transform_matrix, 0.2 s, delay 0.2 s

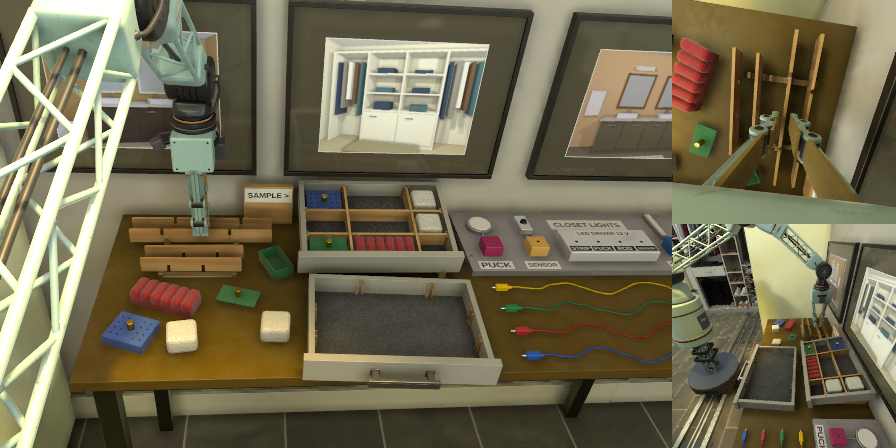R 1010 -102 820, 0 -1 -100, 100 -1 0, 22. Camera -110 -226 1633, 80 -13 -58, -10 -99 7
matrix: 0.010 1.000 -0.003 1.010 1.000 -0.010 -0.005 -0.102 -0.005 -0.003 -1.000 0.820; gripper: 0.022

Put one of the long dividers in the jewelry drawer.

matrix: 0.011 1.000 0.002 1.010 1.000 -0.011 -0.005 -0.102 -0.005 0.002 -1.000 0.809
